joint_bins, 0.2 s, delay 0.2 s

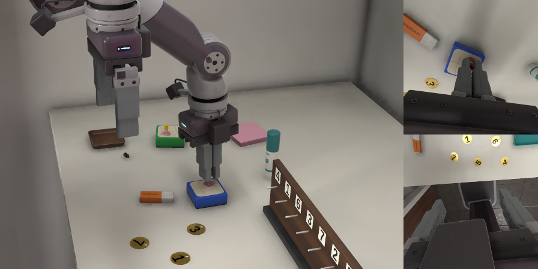R joints -30 24 29 89 0 38 30, 413 16 270, 0 0 -100, 0 -100 0, 94. L joints -2 94 2 31 0 50 -78, 619 167 50, 4 0 -100, 99 16 4, 7. Torso joints 813. Camera 203 -792 667, 34 82 -46, 93 -37 2

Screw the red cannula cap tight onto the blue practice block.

128 128 128 128 128 128 128 255 128 126 130 130 128 126 49 14 128
